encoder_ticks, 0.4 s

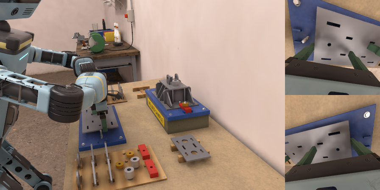R joints 94 33 -88 108 -105 77 -105, 446 -86 56, 2 18 -98, -2 -98 -18, 110. L joints 89 34 -84 114 71 -82 78, 410 88 54, 0 -15 -99, -1 -99 15, 110. Torso joints 446. Base. Camera 411 -1134 536, 20 92 -33, 97 -24 -7
3114,2428,1052,3274,851,2927,856,110,3063,2440,1091,3350,2861,1110,2939,110,446,0,0,2048

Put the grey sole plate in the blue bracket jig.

3108,2419,1058,3275,852,2910,865,110,3059,2432,1096,3352,2856,1129,2935,110,447,0,0,2048
